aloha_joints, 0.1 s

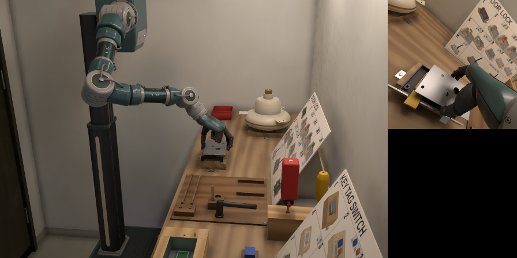R joints -1 56 -28 111 22 -50 44, 452 -270 62, 1 0 -100, 100 1 1, 78, tips 15 1 125, 24 94 126, 7 94 125, -10 43 56, -22 42 51. Torso joints 891. Base. Camera 611 -1783 693, -15 93 -35, 99 15 -2
[-0.018, 0.979, -0.488, 1.937, 0.377, -0.867, 0.770, 0.81, 0.015, 0.001, 0.125, 0.024, 0.094, 0.126, 0.007, 0.094, 0.125, -0.010, 0.043, 0.056, -0.022, 0.042, 0.051, 0.891, 0.000, 0.000, 0.000]

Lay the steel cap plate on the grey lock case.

[-0.022, 0.966, -0.487, 1.952, 0.376, -0.885, 0.785, 0.66, 0.016, 0.018, 0.125, 0.023, 0.087, 0.127, 0.007, 0.085, 0.124, -0.010, 0.042, 0.056, -0.021, 0.041, 0.051, 0.891, 0.000, 0.000, 0.000]
